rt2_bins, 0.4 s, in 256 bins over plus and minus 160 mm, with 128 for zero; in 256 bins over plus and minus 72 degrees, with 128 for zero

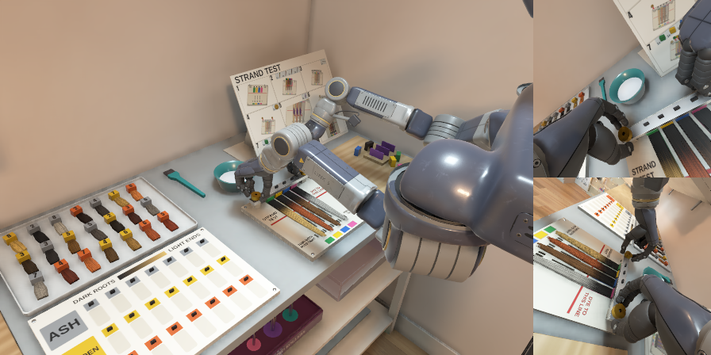R 582 -154 55, 0 0 -100, 19 98 0, 28, tips 15 25 124, 24 68 125, 6 68 125, -10 40 62, -21 39 56. L 583 26 55, 0 -1 -100, -100 -7 0, 28, tips 15 -25 125, 23 -68 126, 6 -69 125, -10 -41 65, -22 -40 58. Base. Camera -43 627 692, 58 -59 -56, -70 -72 3

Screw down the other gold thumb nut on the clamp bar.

0 128 128 128 128 129 175 181 128 128 128 128 128 128 128 128 128 128 128 130 128 128 129 129 129 129 128 128 174 180 128 128 128 128 128 128 128 128 128 128 128 129 127 128 129 128 128 128
